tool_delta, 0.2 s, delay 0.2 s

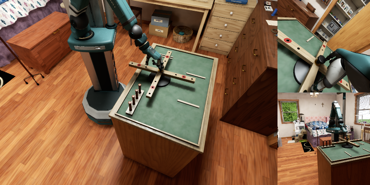R 91 645 703, 4 100 -2, 87 -4 -49, 61, tips 15 -3 124, 14 103 124, 6 43 74. Base. Camera 767, -1 79 61, 100 1 0

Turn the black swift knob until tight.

R508473500501500499495t500500500i501489503m500500500 B500500500
